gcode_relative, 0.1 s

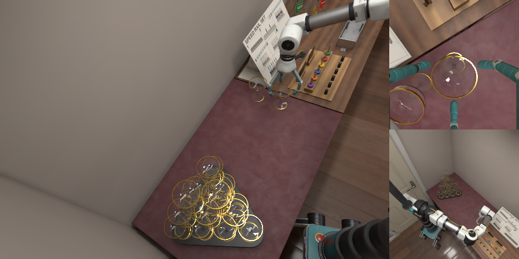R 343 -612 121, 0 0 -100, -17 99 0, 98, tips 0 -55 200, 48 28 200, -48 27 200. Base. Camera 388 194 1069, 29 -47 -83, -95 -23 -20

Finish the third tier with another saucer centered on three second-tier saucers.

G91 G1 X0.0 Y-0.4 Z-0.7 A0.0 B0.0 C0.0 S98.7
